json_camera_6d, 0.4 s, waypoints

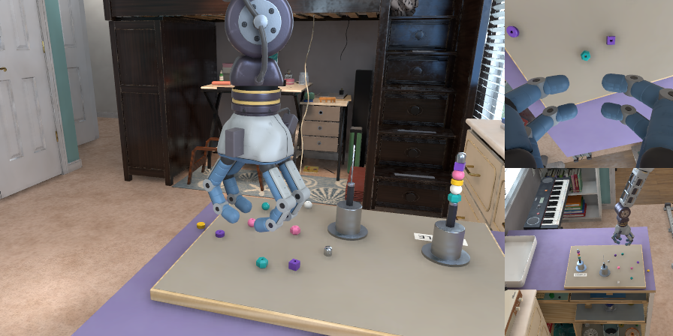R 3 73 540, -1 95 30, 82 18 -55, 33, tips 18 -27 131, 18 22 131, -18 22 131, -18 -22 131. Base. Camera 334, 0 -95 -30
{"arm": {"position": [0.003, 0.073, 0.540], "rotation": [0.579, -0.241, 0.779, 0.815, 0.181, -0.550], "gripper": 0.033, "thumb": [0.018, -0.027, 0.131], "index": [0.018, 0.022, 0.131], "middle": [-0.018, 0.022, 0.131], "ring": [-0.018, -0.022, 0.131]}, "base": [0.000, 0.000, 0.000]}

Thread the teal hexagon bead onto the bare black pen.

{"arm": {"position": [-0.001, 0.109, 0.570], "rotation": [0.941, -0.097, 0.325, 0.339, 0.282, -0.898], "gripper": 0.023, "thumb": [0.018, -0.022, 0.131], "index": [0.018, 0.019, 0.130], "middle": [-0.018, 0.019, 0.130], "ring": [-0.018, -0.019, 0.130]}, "base": [0.000, 0.000, 0.000]}
